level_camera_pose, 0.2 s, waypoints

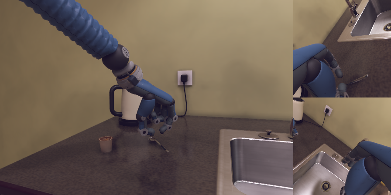R 392 -17 375, 0 100 0, 25 0 97, 154, tips 26 -17 196, 37 167 199, 7 168 200, -22 168 194. L 26 236 695, -6 99 12, -86 2 -52, 8, tips 30 -51 176, 32 -99 178, 11 -70 120, -19 -64 107. Camera 279, -1 14 99, 100 4 0
R598496344500600500525500597154t500500500i500500500m500500500r500500500 L507559424494599512414502448008t500500500i500500500m500500500r500500500

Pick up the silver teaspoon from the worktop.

L507564424494599512414502448007
